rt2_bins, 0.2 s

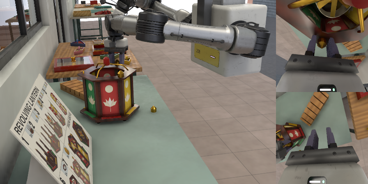R 416 -382 321, 49 -19 -85, -36 -93 0, 27. L 452 -146 207, 0 0 -100, 84 -54 0, 33. Base. Camera 768 1149 548, -28 -90 -35, -95 31 -3

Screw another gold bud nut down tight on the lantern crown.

0 128 128 128 128 128 128 182 128 128 128 128 128 168 200 128 128 128
